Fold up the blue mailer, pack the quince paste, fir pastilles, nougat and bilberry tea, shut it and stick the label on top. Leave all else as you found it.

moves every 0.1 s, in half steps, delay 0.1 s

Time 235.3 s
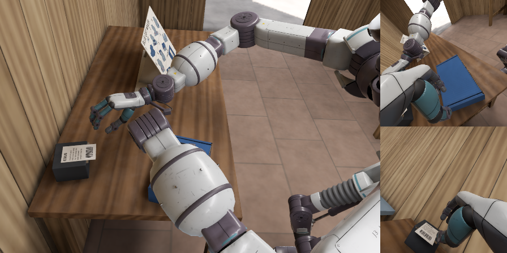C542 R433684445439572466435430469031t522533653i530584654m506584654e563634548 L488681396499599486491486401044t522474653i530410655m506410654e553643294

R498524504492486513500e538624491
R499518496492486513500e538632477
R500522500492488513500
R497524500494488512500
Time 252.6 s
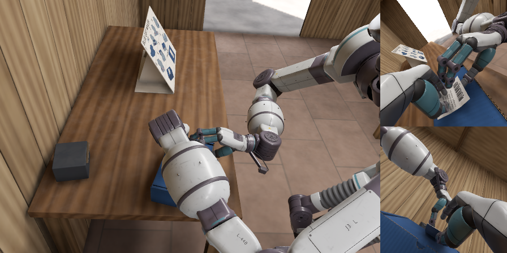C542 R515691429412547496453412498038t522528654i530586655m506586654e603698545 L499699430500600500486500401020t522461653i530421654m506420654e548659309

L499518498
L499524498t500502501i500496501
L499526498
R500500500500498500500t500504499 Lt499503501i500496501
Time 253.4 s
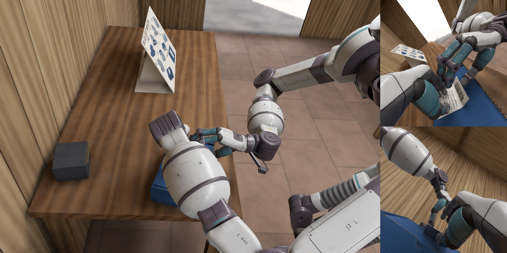C542 R515691429412547496453412498039t521527653i530586655m506586654e603698545 L499700430500600500486500401022t522463653i530421654m506420654e548659309

R515498496t500505499 Li500494502
R518496497
R521494494e502502499 Lt499506501i499493502
R524494495e500502497
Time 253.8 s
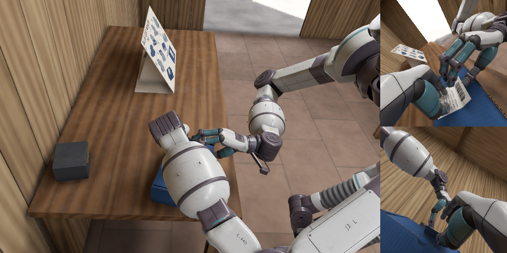C542 R517692429412546496454411498040t521526654i530586655m506586654e604698545 L499700430500600500485500401023t522463653i530421654m506420654e548659309

R524494495t501507499e503504498 Lm499499500e502502496
Lt497505501
R510494497t501508499
Rt500501500 Lt497504501i500495501
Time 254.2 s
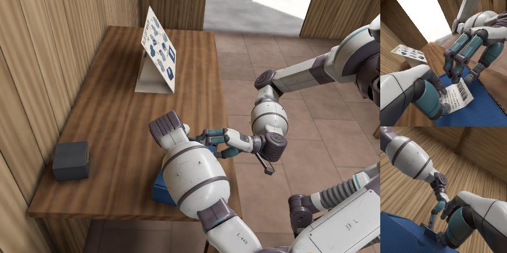C542 R521691428411546496454411498035t522531653i530586655m506586654e604699545 L500700430500600500485501401025t522465653i529419655m505419654e548659309

Rt500498500 Lm501500500
Lt497505501i501495501
hold
R496502501 Lt496505501i501496501
R493504500
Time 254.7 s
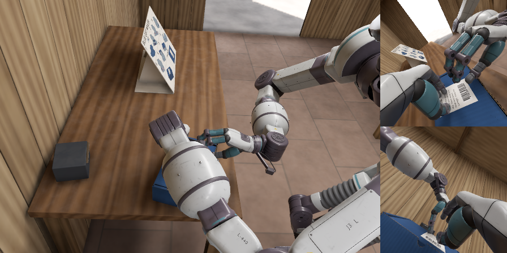C542 R521691428412547496453412498036t522530653i530586655m506586654e605699545 L500700430500600500486500401025t523464653i530419655m506419654e548659309

hold
Lt495505501
hold
Li500497501
R510502497 Lt494506501
R537498490 L498524497
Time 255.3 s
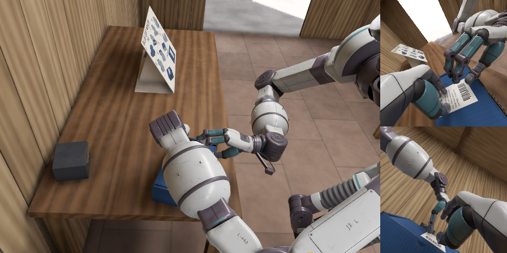C542 R521691428412547496453412498036t522530653i530586655m506586654e605699545 L500700430500600500486500401025t523464653i530419655m506419654e548658309

R560498483e518522487 L499524498500502500500
R568500481500502497500e517524482 L499522498
R561510482500504490500e518530474 Lt494505500i501497500
R542530483500508480500e516538461 L498520497500504500500
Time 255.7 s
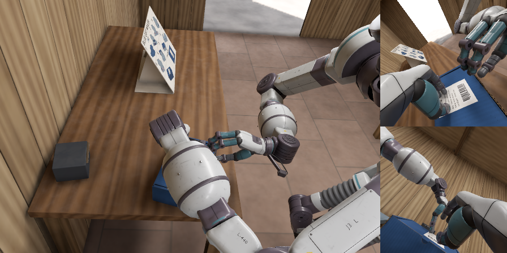C542 R532691425412547496453412498036t522530653i530586655m506586654e608703542 L500700430500600500486500401025t522465654i529419655m506419654e548658309

R528546484500512470500e512540453 Lt494505500
R521550484499512468500e510538450 L498518497i501498501
R518552484499512466500e509536448 L498516497t498499500i500501500
R518552487499512466500e509536448 L499516498t500492498i500505499m500502499
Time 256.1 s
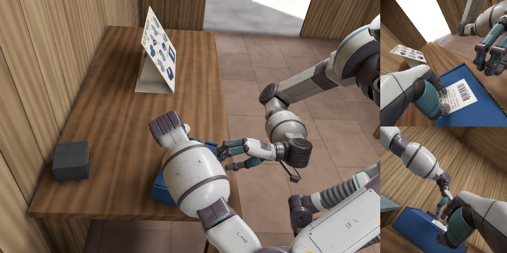C542 R541699422422563501437422503036t522530653i530586655m506586654e611711533 L500700430500600500484500401026t521465653i530418655m506419654e548658309

R512546489499512468500e505530454 L499514498500502500500t502486497i499508498m500504499
R504538492501510474500 L499514498500504500500
R493526498501506484500 Lt502490498
R485512504500502493500 L501508502t500499500i500501500
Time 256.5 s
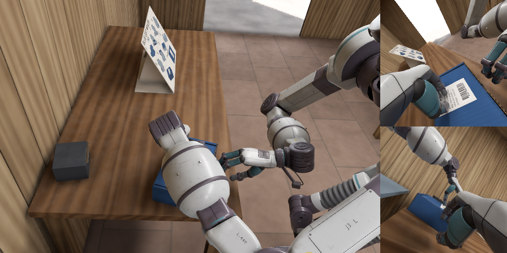C542 R544710420439579507422439509036t522530653i530586655m506586654e613717524 L500700429500600500483500401012t522456651i529425653m506422653e548658309

R480502507 L506508498t499505501i500498501m500498501
R478500507 L518508494t499506501i500497501m500497501
R482502503 L530508490t500507502i500496501
L536508488t500506501i501496501m500497501
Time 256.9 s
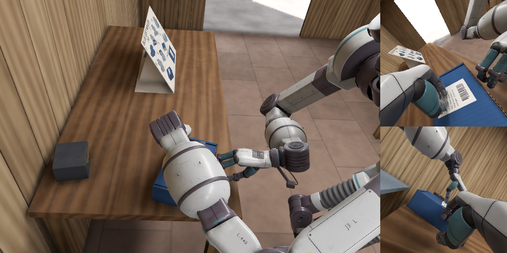C542 R540712421442581507420441510036t522530653i530586655m506586654e612717524 L501700430500600500483500401011t521456651i529426653m506423653e548659308

Rm500503501 L536508491t500504501i501496501
L533508490
Rm500504501 L533508490t501503501i500498501
L534508489
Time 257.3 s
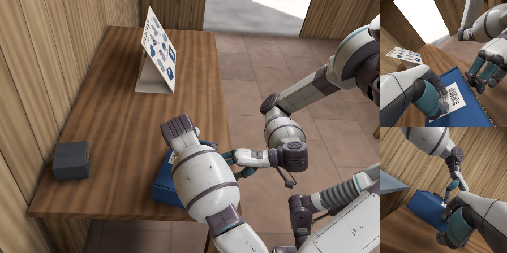C542 R540712421441581507420441510035t522530653i530586655m506584654e612717524 L509700427500600500483500401019t520460652i530422654m506421654e551659304

Rm499505501 L536508491
L533508490t501502501
Rm500506501 L527508492
Rm500506501
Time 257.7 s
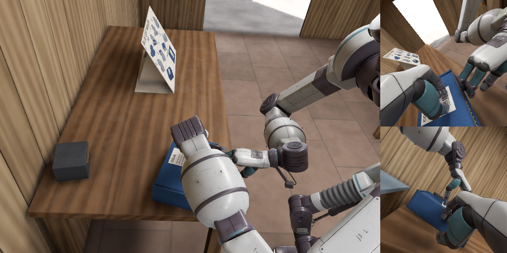C542 R540712421441581507420441510035t522530653i530586655m506584654e612717524 L516700425500600500483500401021t520462652i530421654m506420654e555660300

Li500499500
L502508499
Rm500506502
R503494498 L502494499
R518484491m500507502e495504486 L502468499e493482498
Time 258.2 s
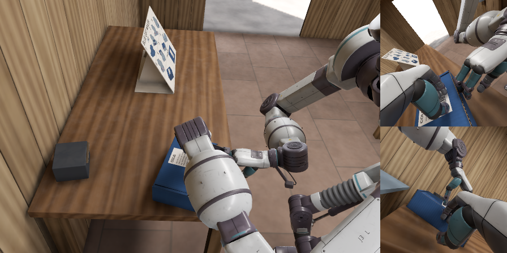C542 R540712421441581507420441510036t522530653i530586655m506585654e612717524 L517700425500600500483500402022t520462653i530420654m506420654e555660299

R530468487502502506500t500496500i500503500m500507500e507516472 L499442498t500504500i500496501m500496501e489470496
R534448489503506518500t500493501i500506500e535534456 L497430492t499521503i500480504m499479504e491466494
R531434494506510528500t500490501i500509500m500505499e556544448 L490434477500494500500t500540501i500459502m500466504e498468484
R523428498507512532500t500489500i500511500m500506499e563544448 L478440454500488500500t500544498i500458498m500463501e512468469
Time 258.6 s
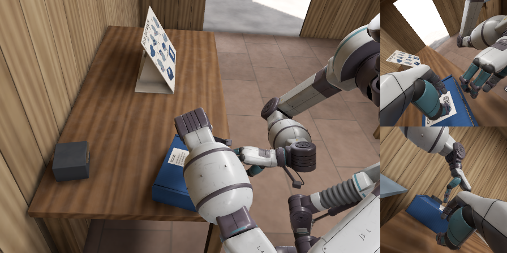C542 R545705419437577509424436511045t522527653i530589655m506594655e615721518 L517690424500600500483500402035t521469654i530414656m506414656e553655298

R518428501509514536500t500489500i500511500m500509500e551532454 L469446436500486500500i500471495e522468459
R514430502509514536500t500489500i500511500m500510500e519516468 L466450428502484499500t500514497m500482497e526468455
R514430502508514537500t500488500i500511500m500511500e492506479 L463454428500484500500
R515430504508514537500t500488500i500511500m500511500e480500483 L463456428499484498500i500499500m500494498
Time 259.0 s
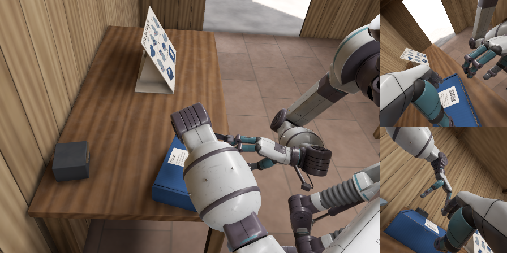C542 R549688419422559519442419513069t521514654i530603655m506603655e624727509 L511677412500600501493500400118t521512652i530371654m506376656e558648290

R512444503508510531500t500488500i500511500m500511500e480498487 L463454430499482498500m500498499
R506470501505506516500t500489500i500511500m500511500e488500494 L464454429500482500500t500501500
Rt500489500i500511500m500511500 L471464442500486500500
Rt500490499i500509500m500511500 L484480469
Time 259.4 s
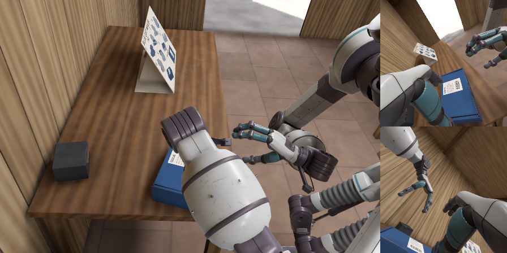C542 R551676420413541528461409513099t521499654i530617655m506617655e620727506 L503668396500600501506501400119t521514652i530371654m506370655e564642281

Rt500491498i500508498m500509499
L500500503
hold
Rm500501500
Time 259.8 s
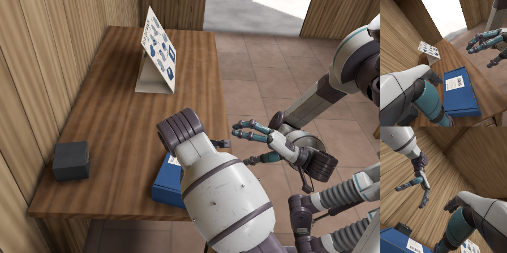C542 R551676420413541528461409513119t521487652i530625655m506629654e620727506 L501665392500600500509500400119t521514652i530372654m506370655e565640280

hold
R502498499
R504498499
hold
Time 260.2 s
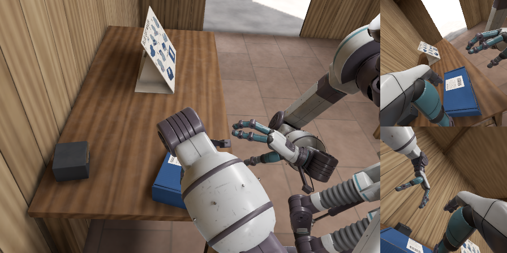C542 R551676420413541528461409513119t521486652i530624655m506630654e620727506 L501665392500600500509500400119t521514652i530372654m506370655e565640280

hold
hold
hold
hold
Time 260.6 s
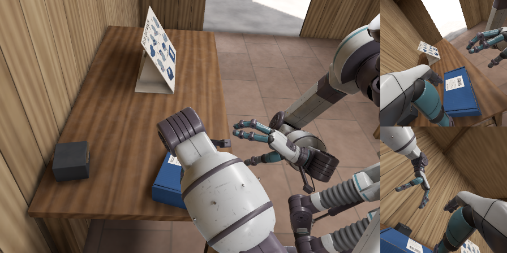C542 R551676420413541528461409513119t521486652i530624655m506630654e620728505 L501665392500600500509500400119t521514652i530372654m506370655e565640280

hold
hold
hold
hold
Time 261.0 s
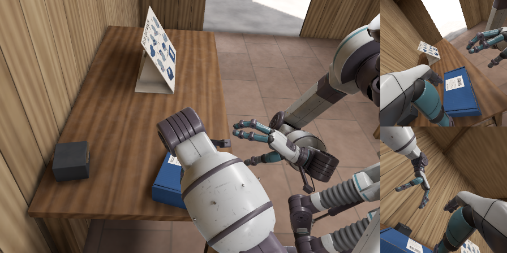C542 R551676420413541528461409513119t521486652i530624655m506630654e620728505 L501665392500600500509500400119t521514652i530372654m506370655e565640280

hold
hold
hold
hold
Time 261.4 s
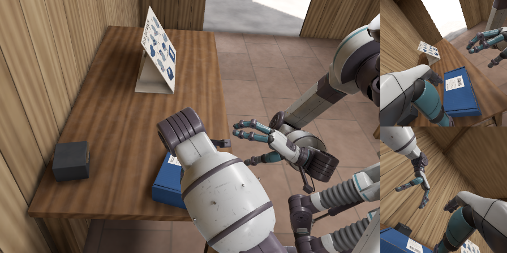C542 R551676420413541528461409513119t521486652i530624655m506630654e620728505 L501665392500600500509500400119t521514652i530372654m506370655e565640280

done
